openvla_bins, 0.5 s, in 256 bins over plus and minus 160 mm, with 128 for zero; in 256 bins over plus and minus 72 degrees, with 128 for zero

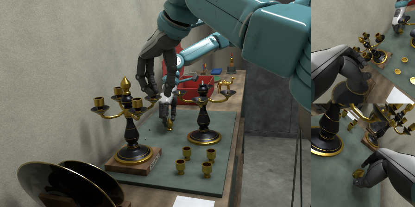R 51 65 986, 9 95 29, -50 30 -81, 27, tips 16 17 125, 15 76 125, 6 43 74. L 9 -31 583, 8 95 30, 76 13 -64, 23, tips 15 -27 125, 21 -65 126, 4 -65 126. Camera 408, -8 -95 -30

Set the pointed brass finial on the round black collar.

128 132 129 128 128 128 73 128 128 128 128 128 128 128 128 128 128 128 128 128 128 128 10 128 122 128 128 135 128 128 135 128
